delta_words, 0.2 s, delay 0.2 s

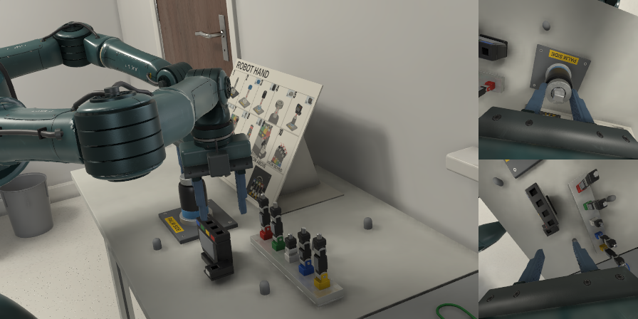R -70 421 881, 1 100 1, 99 -1 17, 56. L -148 458 1133, 1 100 0, -47 0 88, 44. Base. Camera 567, -4 36 93, 99 10 0

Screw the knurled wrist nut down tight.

R right 0 L left 2 down 1 near 2 cw 34 tipleft 1 close 10 B500500500
